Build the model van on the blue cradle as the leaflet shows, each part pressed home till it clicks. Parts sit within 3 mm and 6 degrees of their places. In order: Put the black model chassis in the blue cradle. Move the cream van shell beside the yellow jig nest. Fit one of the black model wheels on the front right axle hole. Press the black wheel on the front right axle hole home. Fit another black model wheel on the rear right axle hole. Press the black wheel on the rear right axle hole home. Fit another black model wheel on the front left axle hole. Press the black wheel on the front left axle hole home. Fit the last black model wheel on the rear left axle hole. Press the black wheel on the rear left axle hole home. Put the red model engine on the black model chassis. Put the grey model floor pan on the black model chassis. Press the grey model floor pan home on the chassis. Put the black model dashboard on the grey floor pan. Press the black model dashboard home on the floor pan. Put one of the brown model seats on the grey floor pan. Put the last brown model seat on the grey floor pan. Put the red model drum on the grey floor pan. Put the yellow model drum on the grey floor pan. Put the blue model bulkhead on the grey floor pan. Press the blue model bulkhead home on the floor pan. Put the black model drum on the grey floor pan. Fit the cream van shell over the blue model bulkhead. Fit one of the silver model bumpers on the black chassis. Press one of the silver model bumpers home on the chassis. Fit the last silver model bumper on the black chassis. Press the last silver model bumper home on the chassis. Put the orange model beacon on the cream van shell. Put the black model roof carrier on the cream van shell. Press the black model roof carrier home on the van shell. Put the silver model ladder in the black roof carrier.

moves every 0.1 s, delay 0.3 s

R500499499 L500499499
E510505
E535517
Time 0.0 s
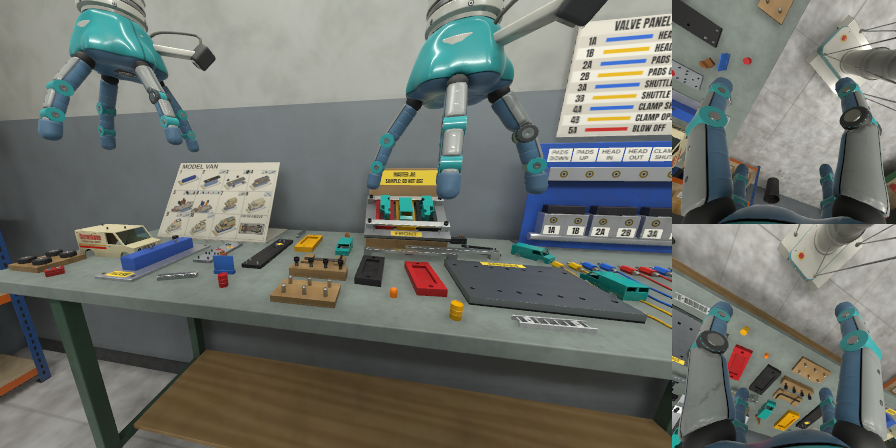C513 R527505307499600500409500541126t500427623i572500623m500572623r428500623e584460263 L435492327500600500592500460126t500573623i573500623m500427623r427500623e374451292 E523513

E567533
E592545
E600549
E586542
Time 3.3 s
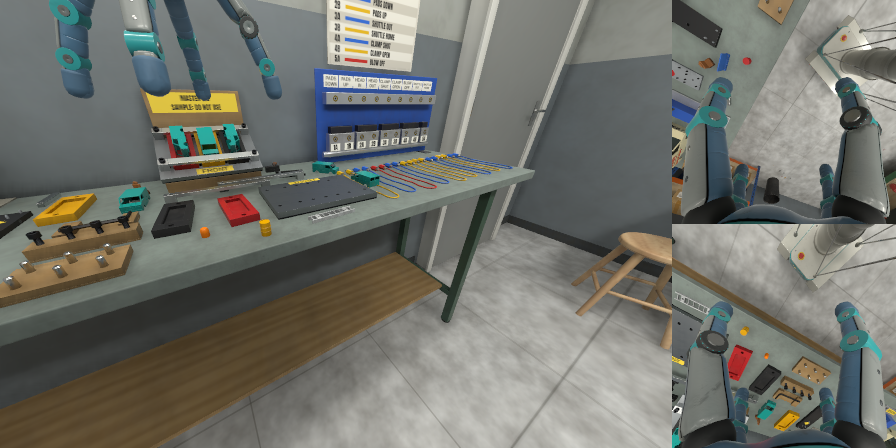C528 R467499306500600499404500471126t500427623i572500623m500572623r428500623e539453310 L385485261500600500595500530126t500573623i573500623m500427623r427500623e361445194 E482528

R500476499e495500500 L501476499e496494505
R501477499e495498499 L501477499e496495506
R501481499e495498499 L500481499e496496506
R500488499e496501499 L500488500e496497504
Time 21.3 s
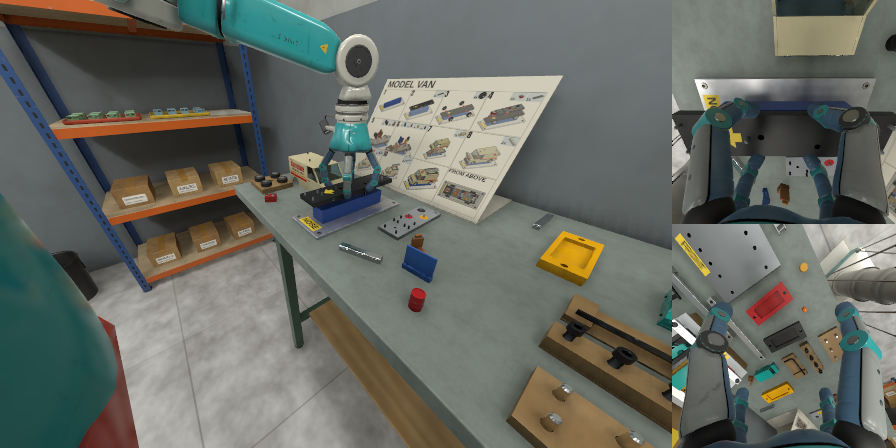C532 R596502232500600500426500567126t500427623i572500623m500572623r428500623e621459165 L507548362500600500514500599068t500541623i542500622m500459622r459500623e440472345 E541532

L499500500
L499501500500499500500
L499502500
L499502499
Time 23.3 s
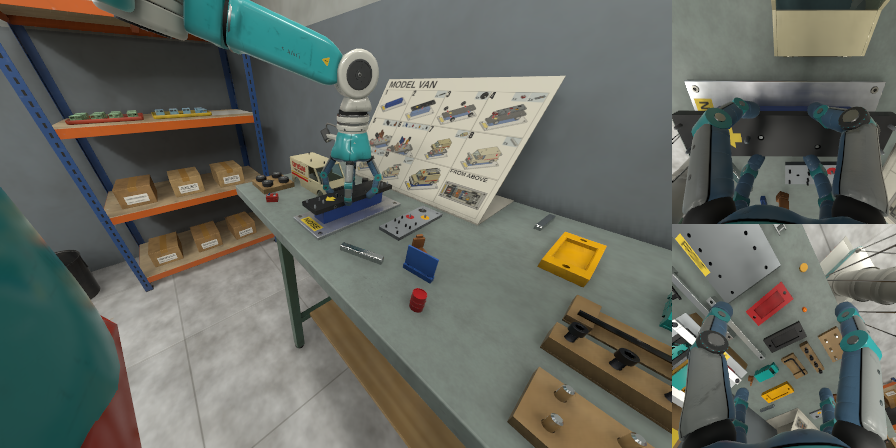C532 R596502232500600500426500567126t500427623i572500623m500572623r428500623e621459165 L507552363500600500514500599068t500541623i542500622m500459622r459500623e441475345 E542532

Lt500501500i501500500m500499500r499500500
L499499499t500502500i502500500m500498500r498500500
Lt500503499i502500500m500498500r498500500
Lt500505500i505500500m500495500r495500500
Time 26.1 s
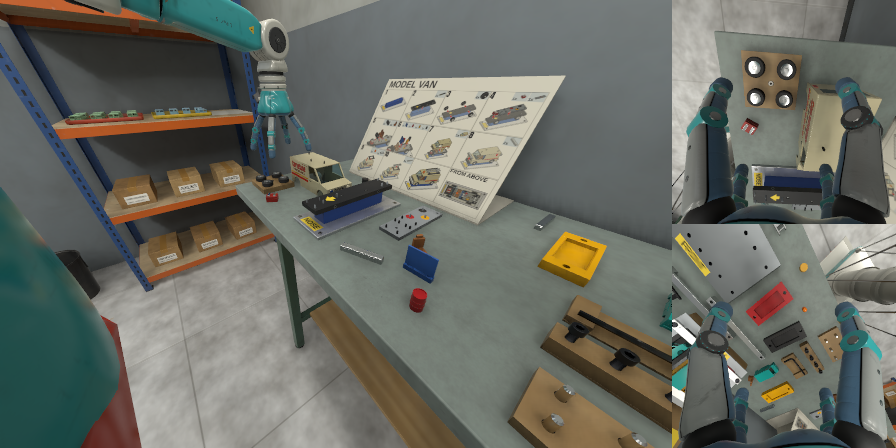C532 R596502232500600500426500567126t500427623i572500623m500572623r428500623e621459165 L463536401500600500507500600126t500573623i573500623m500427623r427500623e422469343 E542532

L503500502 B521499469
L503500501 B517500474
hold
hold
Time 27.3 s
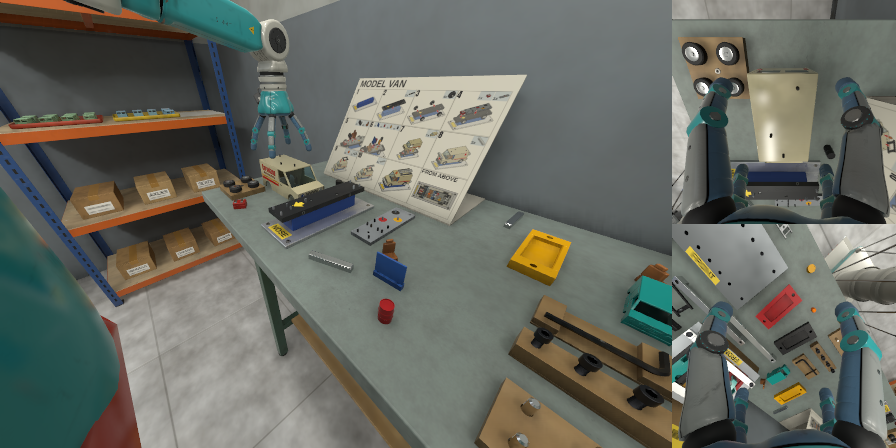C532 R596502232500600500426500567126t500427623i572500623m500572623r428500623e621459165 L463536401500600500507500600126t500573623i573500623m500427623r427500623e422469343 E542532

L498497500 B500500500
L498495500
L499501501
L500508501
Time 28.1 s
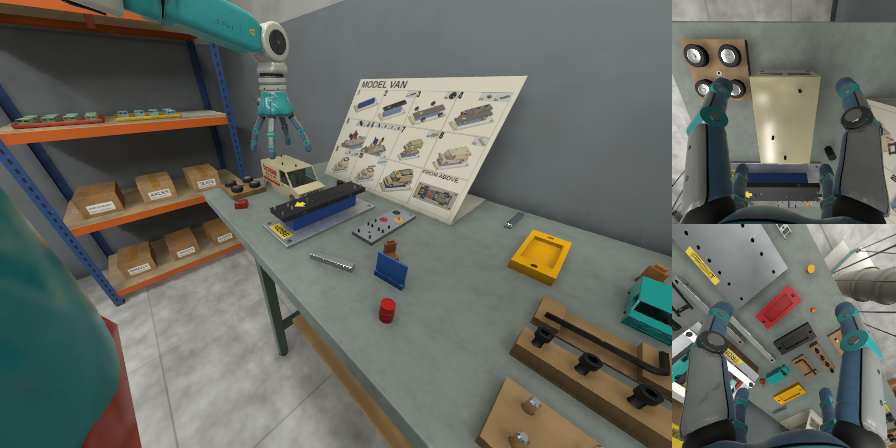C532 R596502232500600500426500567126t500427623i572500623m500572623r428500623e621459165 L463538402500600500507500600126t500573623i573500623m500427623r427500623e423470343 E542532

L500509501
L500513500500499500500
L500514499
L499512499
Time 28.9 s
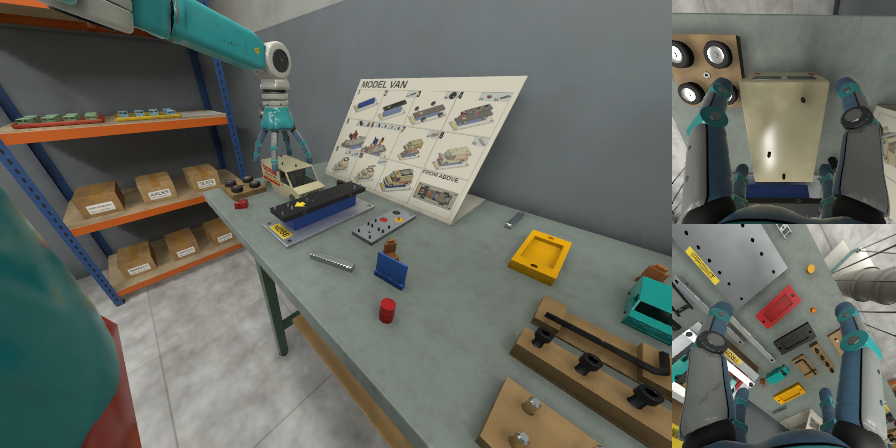C532 R596502232500600500426500567126t500427623i572500623m500572623r428500623e621459165 L463546402500600500506500600126t500573623i573500623m500427623r427500623e425474343 E542532

hold
hold
Lt500494500i495500500m500505500r505500500
hold
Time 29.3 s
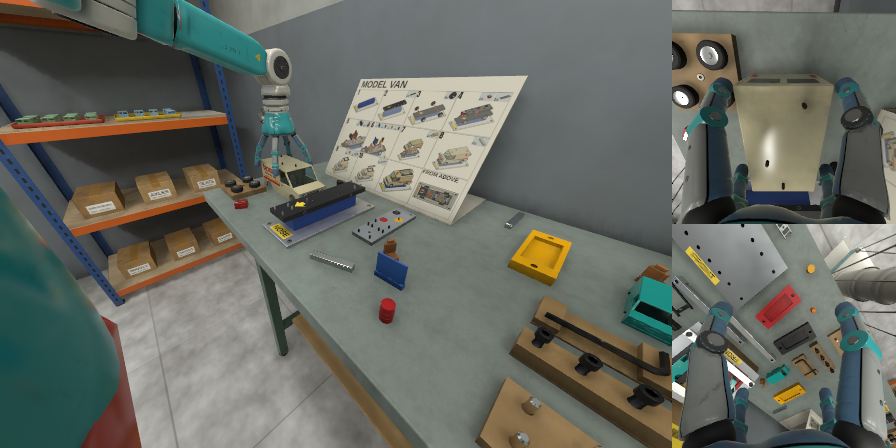C532 R596502232500600500426500567126t500427623i572500623m500572623r428500623e621459165 L463547402500600500506500600126t500573623i573500623m500427623r427500623e425474344 E542532

Lt500495500i496500500m500504500r504500500
Lt500496500i496500500m500504500r504500500
Li496500500m500504500r504500500
Lt500498500i496500500m500504500r504500500
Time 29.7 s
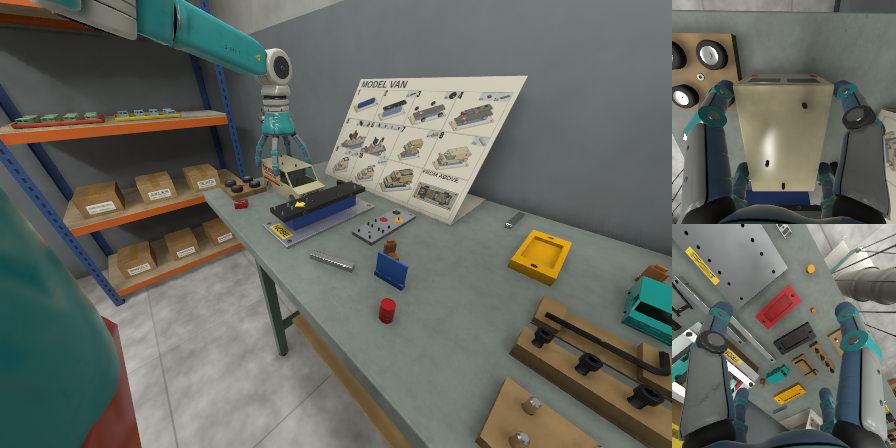C532 R596502232500600500426500567126t500427623i572500623m500572623r428500623e621459165 L463547402500600500506500600122t500567623i568500624m500432624r432500624e425474344 E542532

Lt500502500i501500500m500499500r504500500
Lt500494502i490500502m500510502r510500502
Lt500477502i465500501m500535501r534500501
Lt500462498i444500492m500556492r555500492
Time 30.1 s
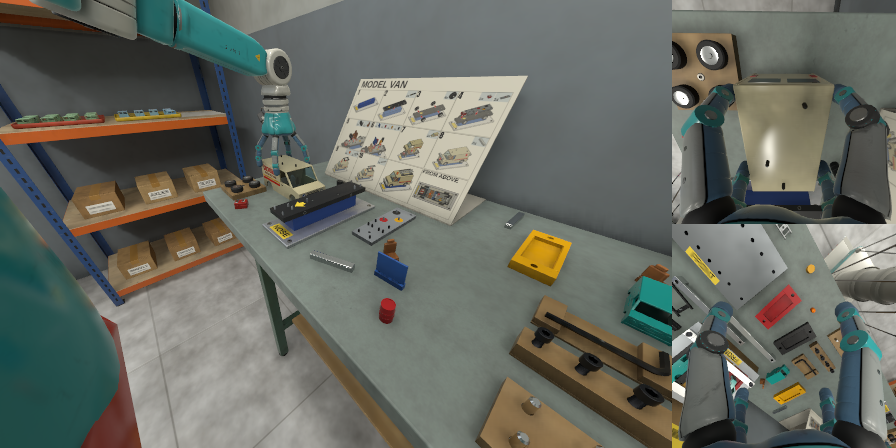C532 R596502232500600500426500567126t500427623i572500623m500572623r428500623e621459165 L463547402500600500506500600117t500565623i565500623m500435623r436500623e425474344 E542532

Lt500459496i439500487m500561487r560500486
hold
Lr559500486
hold
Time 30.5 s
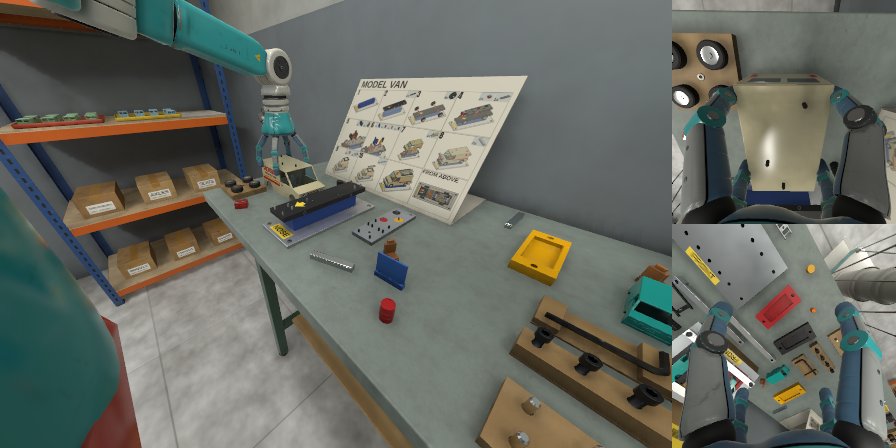C532 R596502232500600500426500567126t500427623i572500623m500572623r428500623e621459165 L463547402500600500506500600109t500561624i561500624m500438624r439500624e425474344 E542532

hold
L499486499500501500500
L500473498500502500500
L504460497500505499500
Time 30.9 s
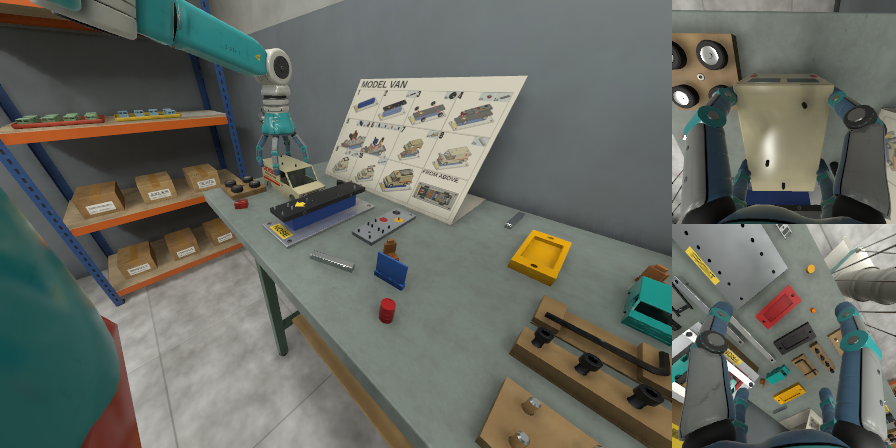C532 R596502232500600500426500567126t500427623i572500623m500572623r428500623e621459165 L463547402500600500506500600109t500561624i561500624m500438624r440500624e425474344 E542532

L509453493500508499500
L519451486500511500500
L529456478500514500500
L539466471500516500500
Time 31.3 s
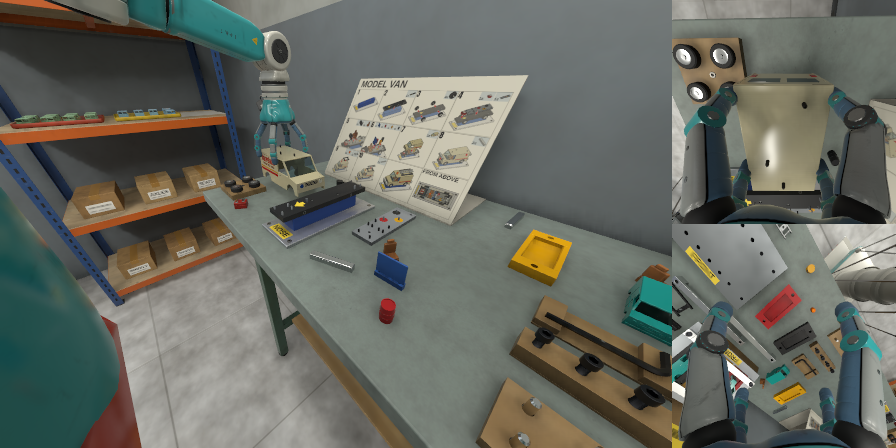C532 R596502232500600500426500567126t500427623i572500623m500572623r428500623e621459165 L465536401500600500512500599109t500561624i561500624m500438624r440500624e423468343 E542532

L545477467499518500500
L549487465499520500500
L551493464500521500500
L551497463500522499500
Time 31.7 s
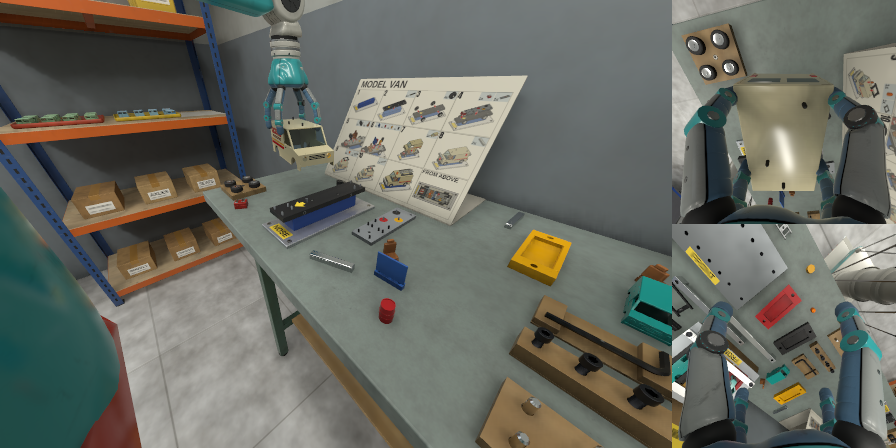C532 R596502232500600500426500567126t500427623i572500623m500572623r428500623e621459165 L479520391500600500533500594109t500561624i561500624m500438624r440500624e426462343 E542532

L551497463499522499500e532498503
L550498463499523500500
L551497463500523500500
L550498463500523499500
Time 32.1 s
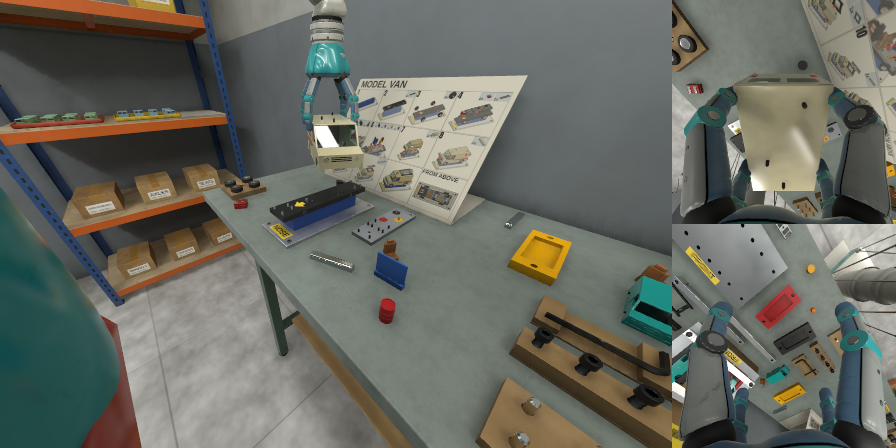C532 R596502232500600500426500567126t500427623i572500623m500572623r428500623e621459165 L501518375500600500562500579109t500561624i561500624m500438624r440500624e437461344 E542532

L550497463499523499500
L550497463499522500500
L550498463500522500500
L550500463500521499500
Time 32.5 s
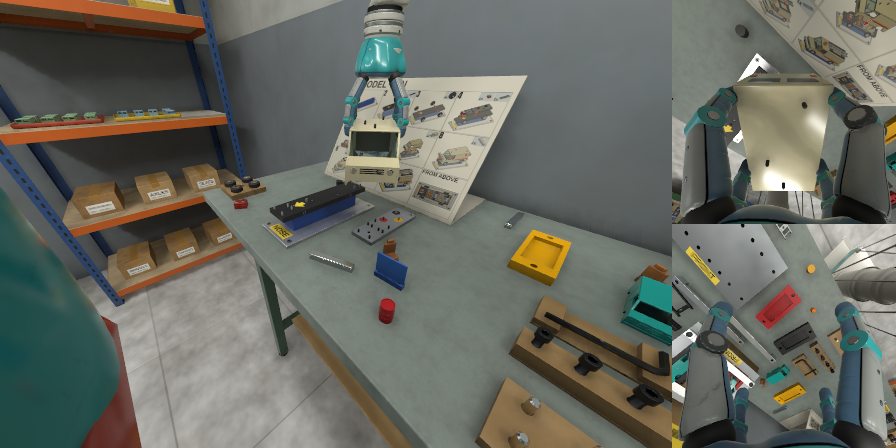C532 R596502232500600500426500567126t500427623i572500623m500572623r428500623e621459165 L523518359500600500585500552109t500561624i561500624m500438624r440500624e455463343 E542532

L549504464500519499500
L545512467500517500500
L540520471500516500500
L530527478500513499500
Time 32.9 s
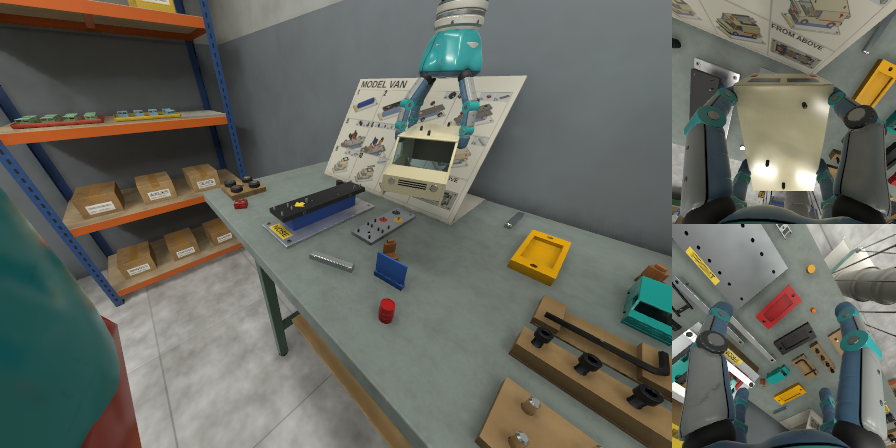C532 R596502232500600500426500567126t500427623i572500623m500572623r428500623e621459165 L545519343500600500597500522109t500561624i561500624m500438624r440500624e476465337 E542532

L520531484500510499500
L511531490500508500500
L506528494500506500500
L503523497
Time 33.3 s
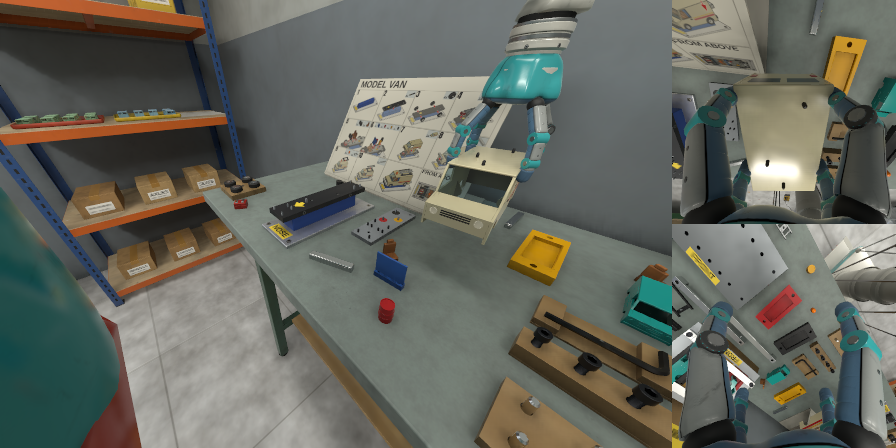C532 R596502232500600500426500567126t500427623i572500623m500572623r428500623e621459165 L561530332500600500600500500109t500561624i561500624m500438624r440500624e490472328 E542532

L500518498500501500500
L499508500500501500500
hold
hold
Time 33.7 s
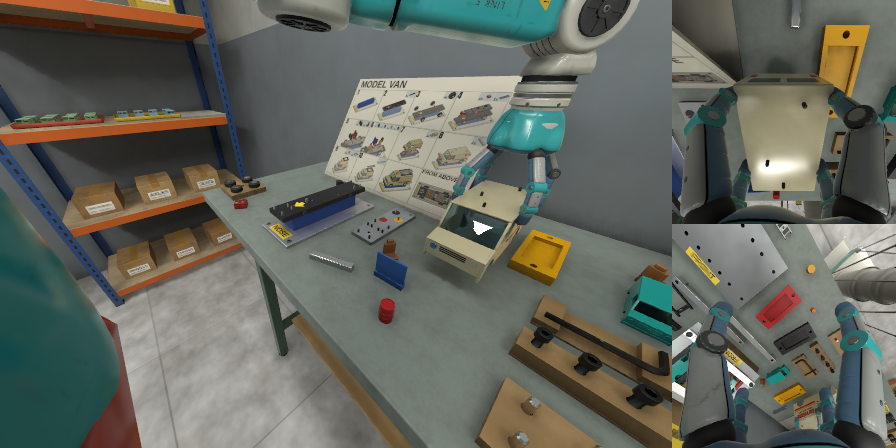C532 R596502232500600500426500567126t500427623i572500623m500572623r428500623e621459165 L564542330500600500600500493109t500561624i561500624m500438624r440500624e493478326 E542532

hold
L499497499i440499487m499560487r559499486
Li440499487m499560487r559499486
L499500499i440499487m499560487r559499486
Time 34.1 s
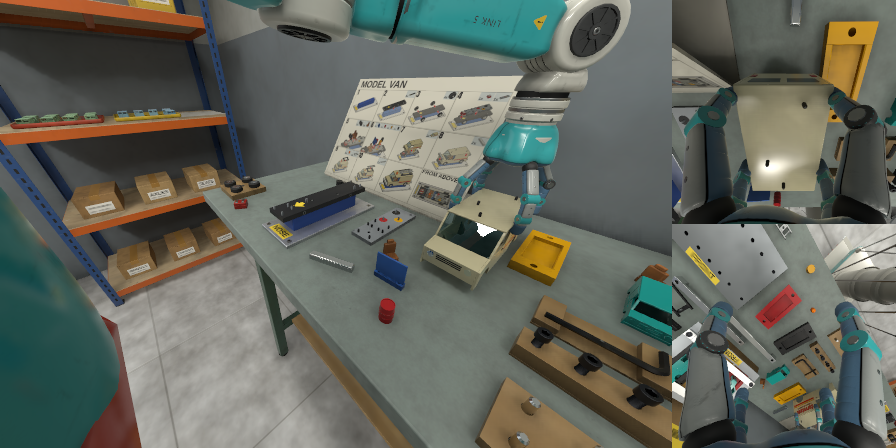C532 R596502232500600500426500567126t500427623i572500623m500572623r428500623e621459165 L564544330500600500600500492109t500561624i561500624m500438624r440500624e493478325 E542532

L499502499i440499487m499560487r559499486
L499503499i440499487m499560487r559499486
L500503499i440499487m499560487r559499486
L500502499i440499487m499560487r559499486
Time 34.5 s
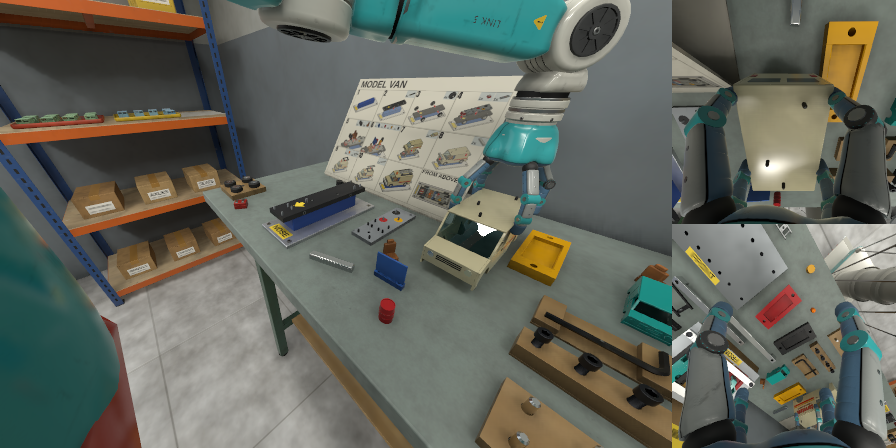C532 R596502232500600500426500567126t500427623i572500623m500572623r428500623e621459165 L564545330500600500600500492109t500561624i561500624m500438624r440500624e493479325 E542532

L499502499i440498487m499560487r559498486
L499501499i440498487m498560487r558498486
L499501499i440498487m498560487r558498486
Li440498487m498560487r559498486
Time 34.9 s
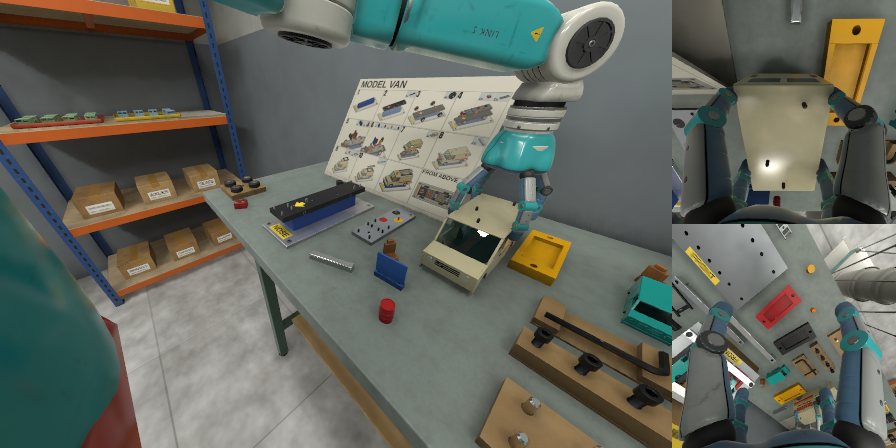C532 R596502232500600500426500567126t500427623i572500623m500572623r428500623e621459165 L564547330500600500600500492109t500561624i561500624m500438624r440500624e493480325 E542532

Li440498487m498560487r559498486
Li440498487m498560487r558498486
Li440498487m498560487r558498486
L499501499t500471500i453499495m499547495r546499494
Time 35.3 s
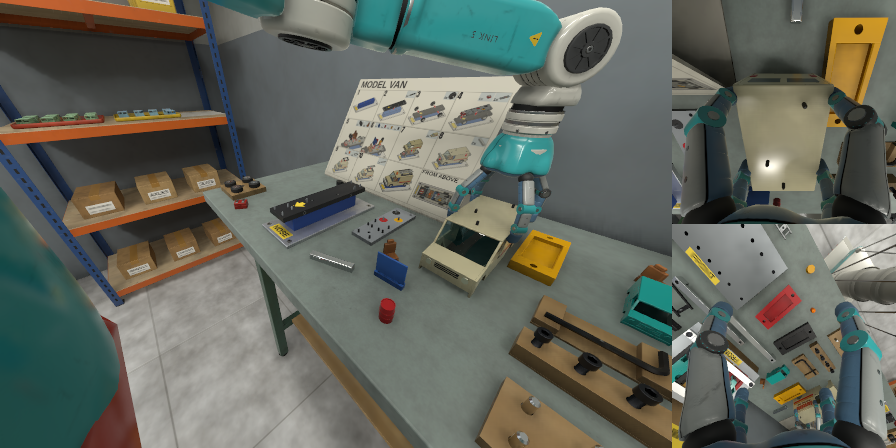C532 R596502232500600500426500567126t500427623i572500623m500572623r428500623e621459165 L564548330500600500600500492109t500561624i561500624m500438624r440500624e493480325 E542532

L499500499t500490501i484499502m499516502r516499501
L499498499t500501500i501500500m500499500r499500500
Lt500502500i502500500m500498500r498500500
Lt500502500i502500500m500498500r498500500
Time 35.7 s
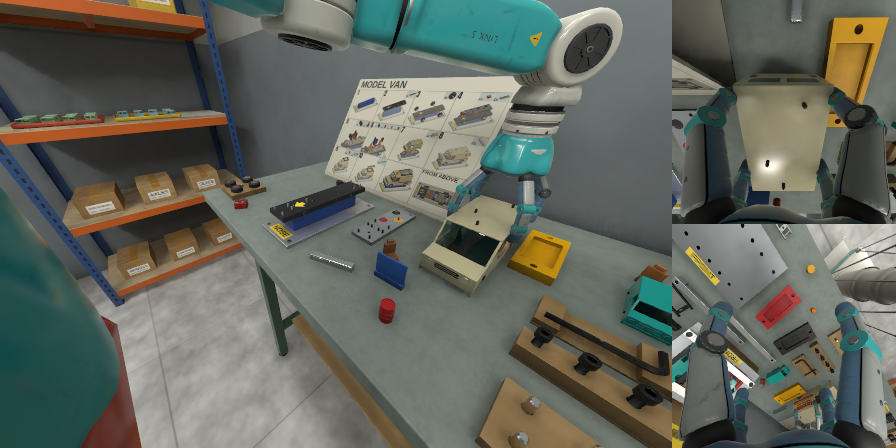C532 R596502232500600500426500567126t500427623i572500623m500572623r428500623e621459165 L564548330500600500600500492109t500561624i562500624m500438624r440500624e493481325 E542532

Lt500503500i503500501m500497501r497500501
Lt500508499i507500500m500493500r492500500
Li508500499m500493499r492500499
Lt500503499i503500499m500497499r497500499
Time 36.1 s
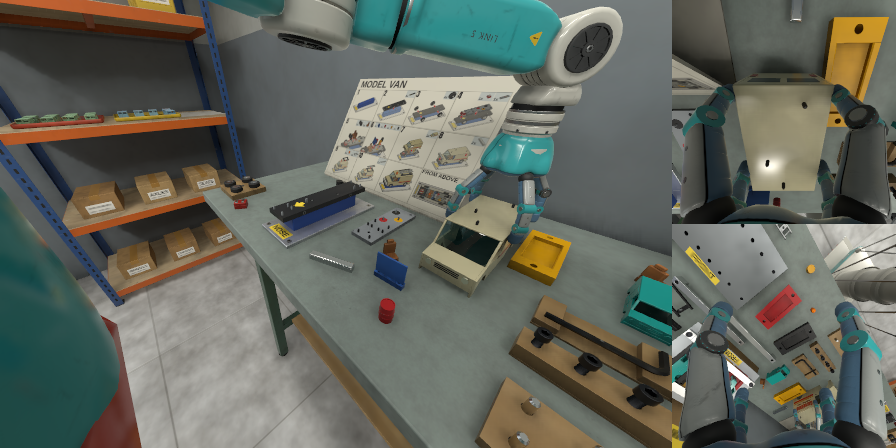C532 R596502232500600500426500567126t500427623i572500623m500572623r428500623e621459165 L564548330500600500600500492117t500565624i565500624m500434624r436500624e493480325 E542532

L499496500i499500499m500501499
L499485500i498500500
L498474501501499500500
L488471505501495501500t500500501
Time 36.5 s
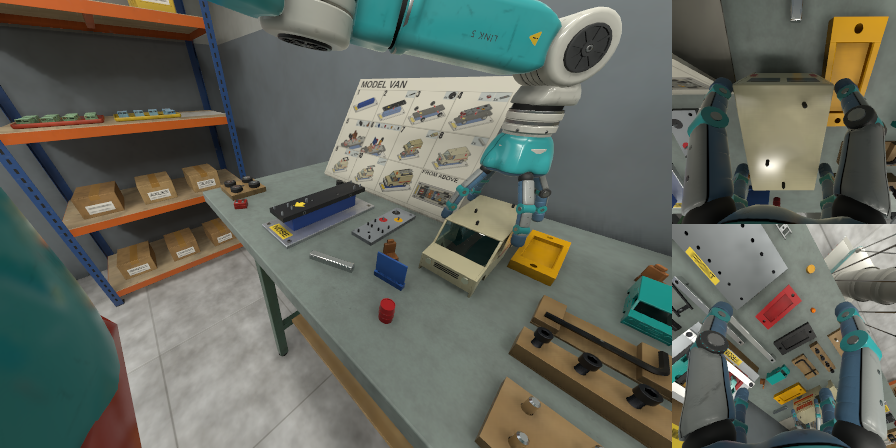C532 R596502232500600500426500567126t500427623i572500623m500572623r428500623e621459165 L564547330500600499600500492126t500571623i572500623m500428623r429500623e493480325 E542532

L475475512501490503500
L461484520502483505500
L453492524503476506500
L449497526505470507500
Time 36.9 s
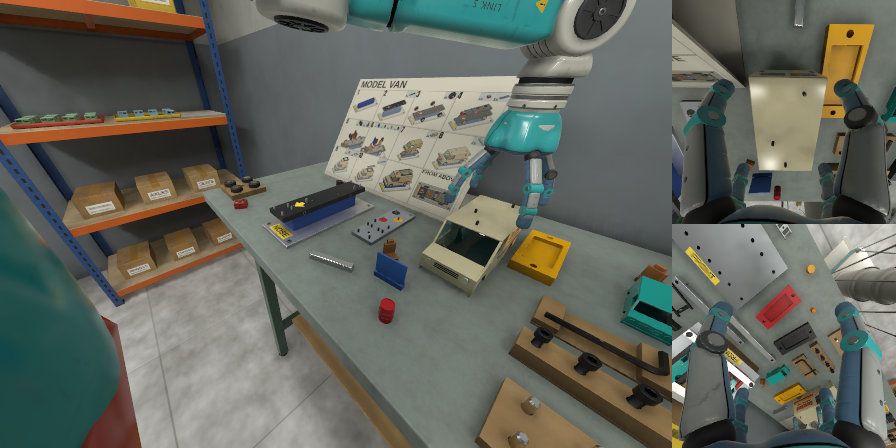C532 R596502232500600500426500567126t500427623i572500623m500572623r428500623e621459165 L560538332499600500600501498126t500571623i571500623m500430623r430500623e488474330 E542532

L448499526506467507500
L450501525507467507500
L453501523508467508500
L457500522510466507500
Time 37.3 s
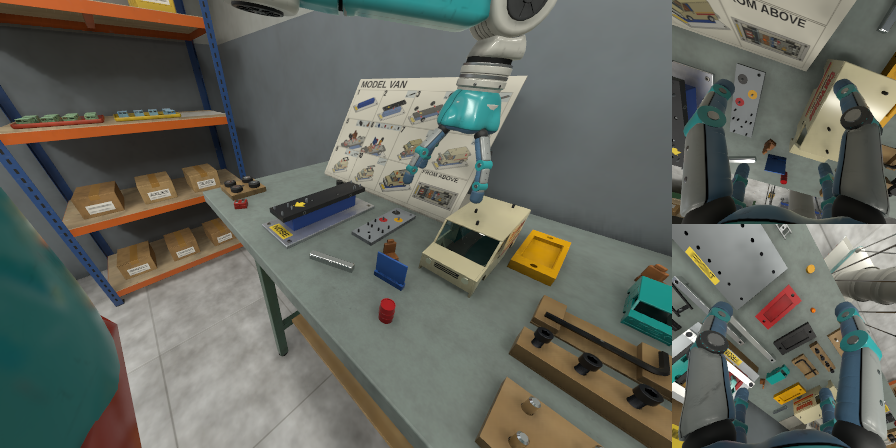C532 R596502232500600500426500567126t500427623i572500623m500572623r428500623e621459165 L540535343489599504593509536126t500571624i571500623m500430623r430500623e473470339 E542532

L458501522511466507500
L459501521512467506500
L459501521513467506500
L460501521514468505500
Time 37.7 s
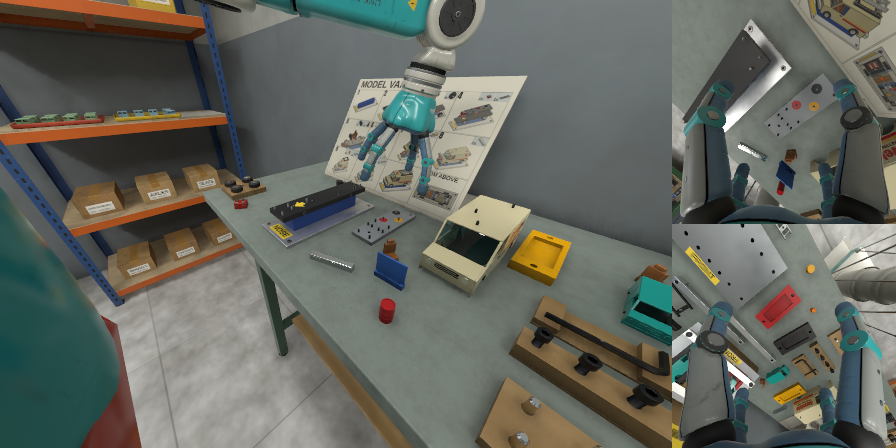C532 R596502232500600500426500567126t500427623i572500623m500572623r428500623e621459165 L520536354476597508563509578126t500571624i571500623m500430623r430500623e461469343 E542532

L459501520516469505500
L459500520517469505500
L459500521517469504500
L460501521518470503500
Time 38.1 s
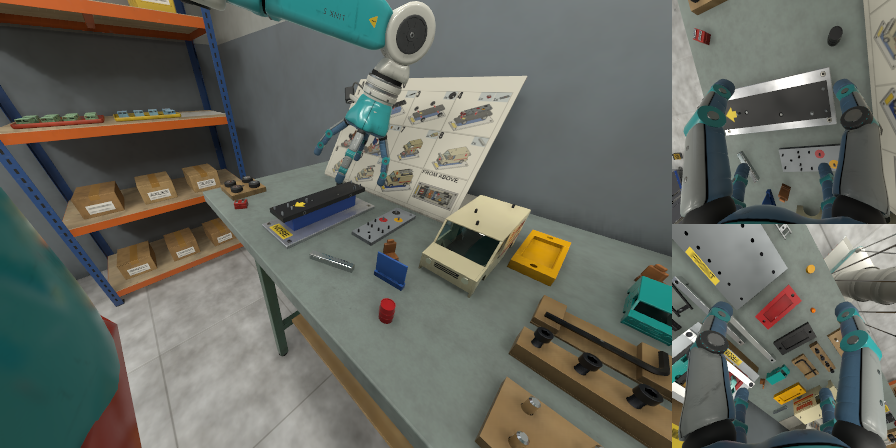C532 R596502232500600500426500567126t500427623i572500623m500572623r428500623e621459165 L502537363463592512518494598126t500571624i571500623m500430623r430500623e452467344 E542532

L458502522520470504500
L456501523521471503500e481498500
L454501524521472503500e482498500
L452502524522473502500
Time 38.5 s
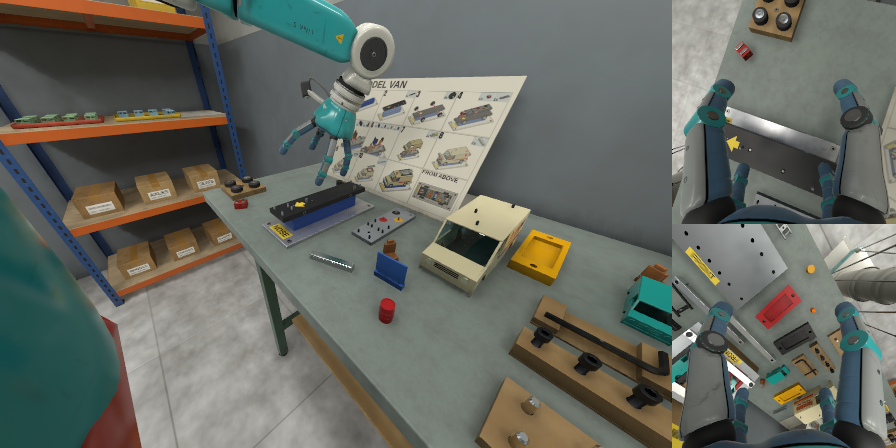C532 R596502232500600500426500567126t500427623i572500623m500572623r428500623e621459165 L484538373451586516474468591126t500571624i571500623m500430623r430500623e443467345 E542532

L451504524522475502500
L454507523519479502500
L459509521516483501500
L467513517513487501500
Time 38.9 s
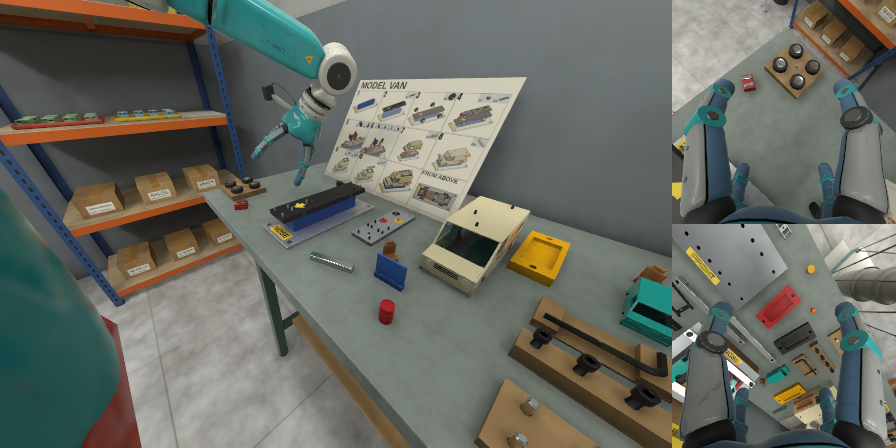C532 R596503232500600500426500567126t500427623i572500623m500572623r428500623e621460165 L463539384440578520443441558126t500571624i571500623m500430623r430500623e434468345 E542532

L475516512510490501500
L486519506506495500500
L494517502503498500500
L498510500
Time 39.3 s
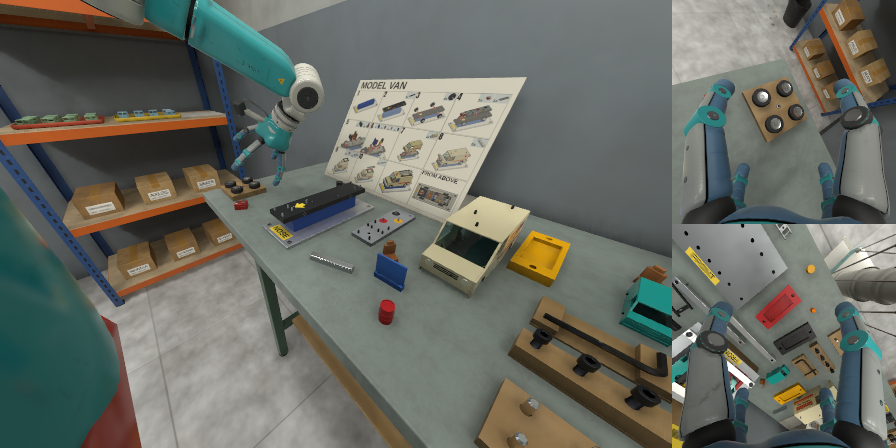C532 R596503232500600500426500567126t500427623i572500623m500572623r428500623e621460165 L447545393434572522434430528126t500571624i571500623m500430623r430500623e430472344 E542532

hold
hold
L499500500m500498500
Lt500495500i496500500m500499500r504500500
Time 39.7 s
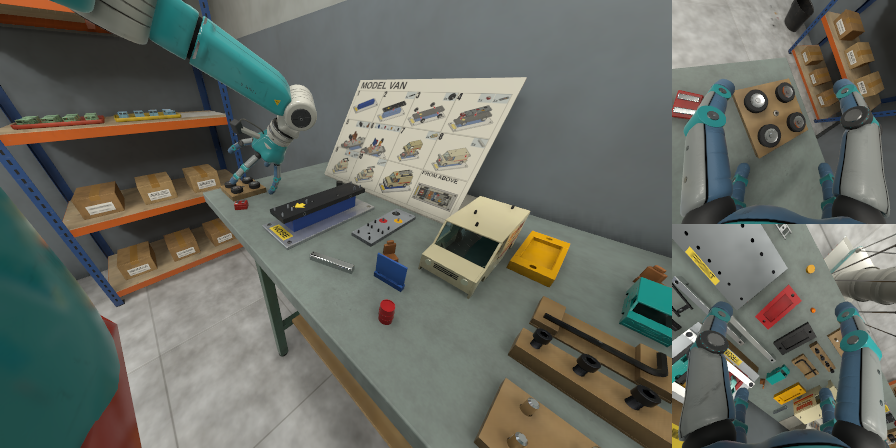C532 R596503232500600500426500567126t500427623i572500623m500572623r428500623e621460165 L444550394433571522433429523126t500571624i571500623m500431623r430500623e431475345 E542532

Lt500488502i486500503r515500503
Lt500475505i479500504m500504500r521500504
Lt500475503i479500503m500510502r521500503
Lt500481501i479500501r521500501
Lt500489498i482500499m500506501r518500499
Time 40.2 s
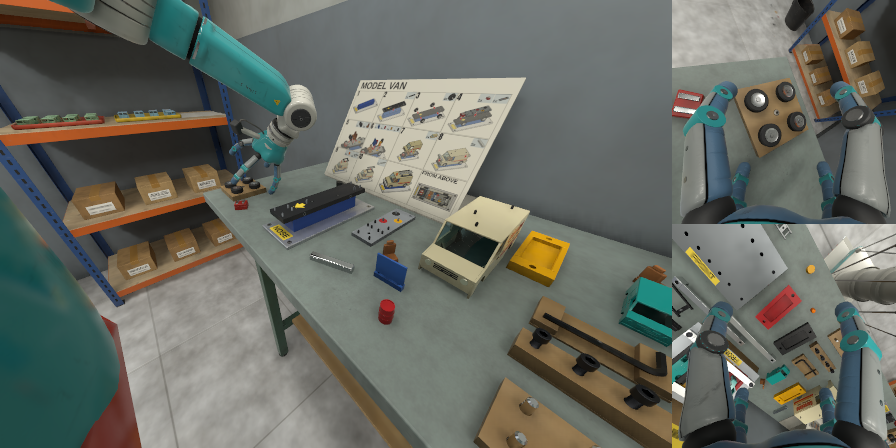C532 R596503232500600500426500567126t500427623i572500623m500572623r428500623e621460165 L444550394433571522433430523117t500562625i562500625m500431623r438500625e431475345 E542532

Lt500491497i486500498r514500498
Lt500491496i489500497r510500497
Li492500497r507500497
hold
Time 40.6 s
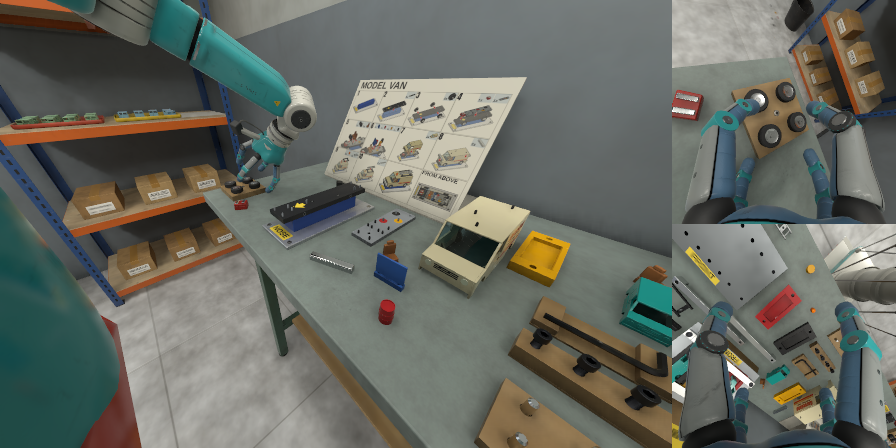C532 R596503232500600500426500567126t500427623i572500623m500572623r428500623e621460165 L444551394433571522433429523084t500538627i538500626m500441625r463500626e431475344 E542532

hold
hold
hold
hold
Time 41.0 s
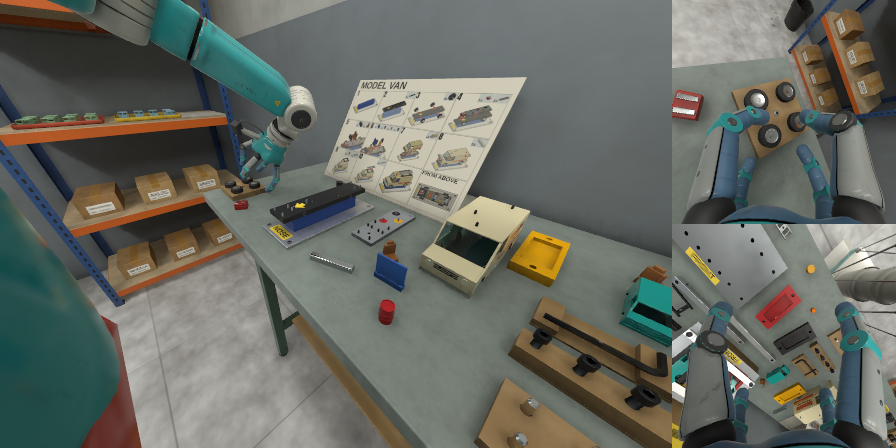C532 R596503232500600500426500567126t500427623i572500623m500572623r428500623e621460165 L444551394433571522433429523075t500530623i529500623m500441625r471500623e431475344 E542532

hold
Lm500513500
Lm500521501
hold
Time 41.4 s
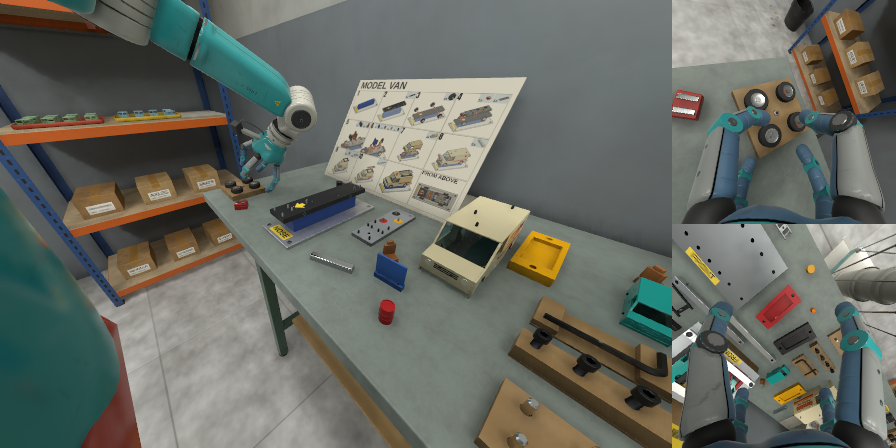C532 R596503232500600500426500567126t500427623i572500623m500572623r428500623e621460165 L444551394433571522433429523075t500530623i528500623m500441625r471500623e431475344 E542532

Lm500520498
Lm500520498
Lm500520497
Lm500519494
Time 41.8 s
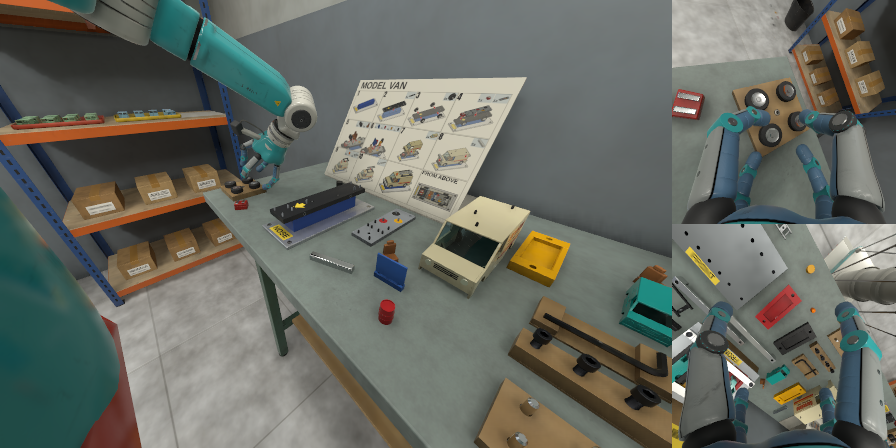C532 R596503232500600500426500567126t500427623i572500623m500572623r428500623e621460165 L444551394433571522433429523063t500530623i528500623m500454626r471500623e431475345 E542532

Lm500519493
Lm500518492
Lm500517490
Lm500516489
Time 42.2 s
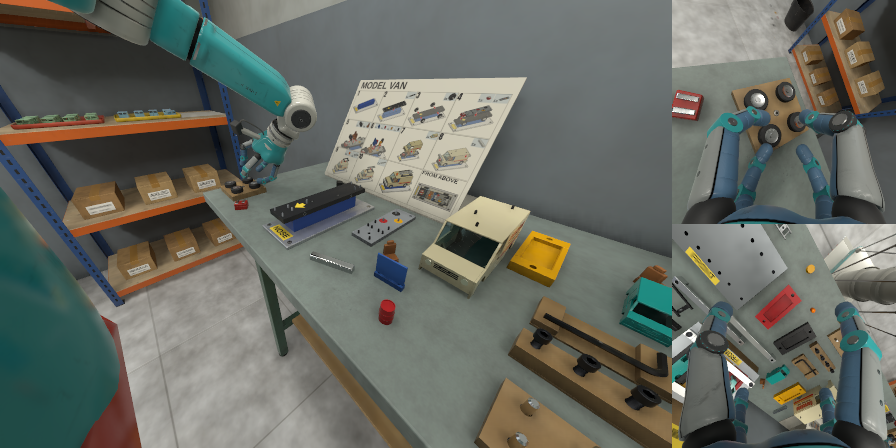C532 R596503232500600500426500567126t500427623i572500623m500572623r428500623e621460165 L444551394433571522433429523038t500530623i528500623m500479621r471500623e431475344 E542532

Lm500514488
L500499499m500513487
L500503498m500512486
L501508498m500510486
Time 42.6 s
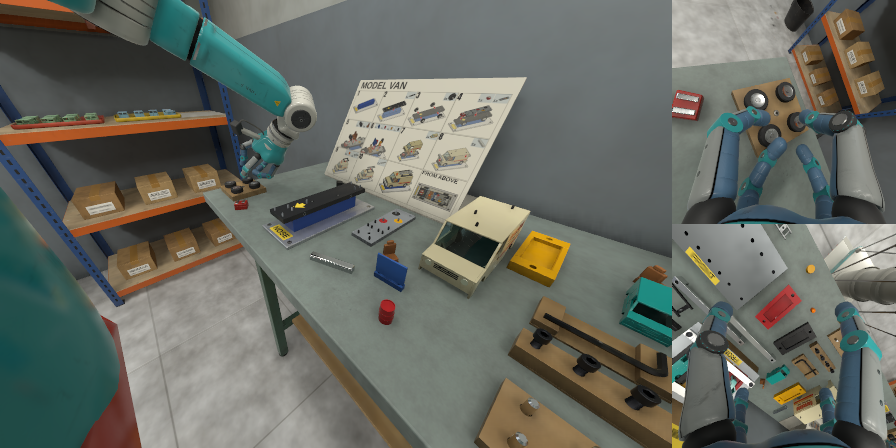C532 R596503232500600500426500567126t500427623i572500623m500572623r428500623e621460165 L444551394433571522433429523017t500530623i528500623m500499610r471500623e431475344 E542532

L501511499m500509485
L500511499m500506487
L499510499m500503489
L499508500m500501492
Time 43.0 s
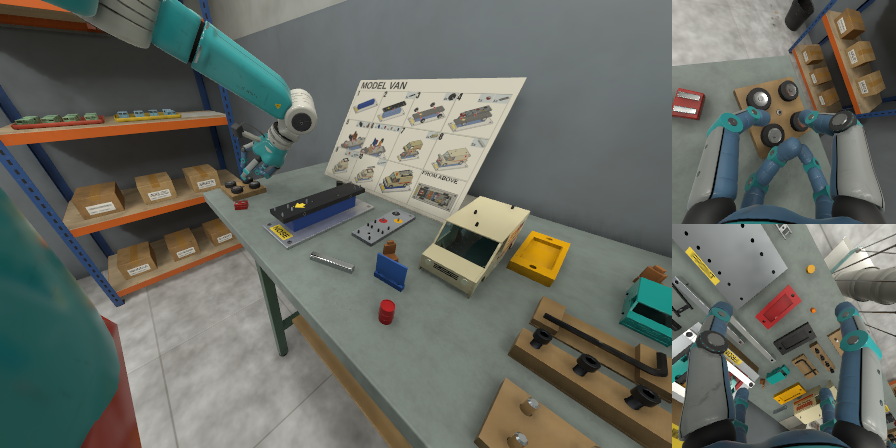C532 R596503232500600500426500567126t500427623i572500623m500572623r428500623e621460165 L445553394433571523433429523003t500530623i528500623m500513593r471500623e432477345 E542532

L500506500
L500503499m500500498
L499501499
hold
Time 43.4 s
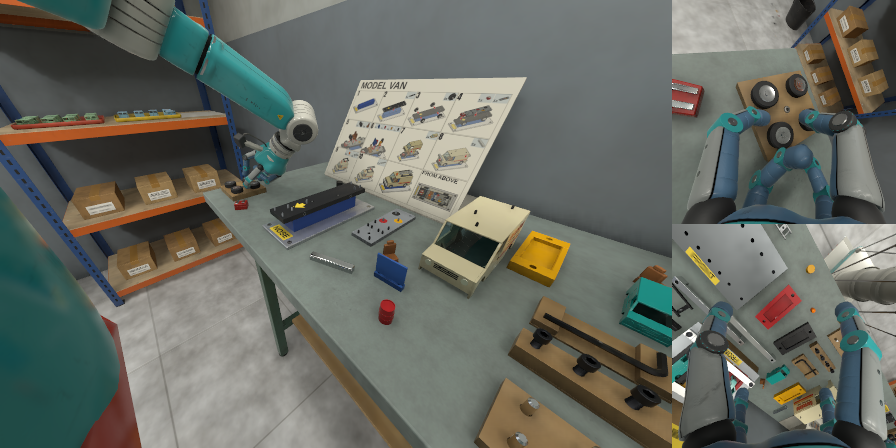C532 R596503232500600500426500567126t500427623i572500623m500572623r428500623e621460165 L445558394433571522433429523000t500530623i528500623m500517580r471500623e433480344 E542532

hold
hold
Li491500502r509500502
Li485500497r515500497
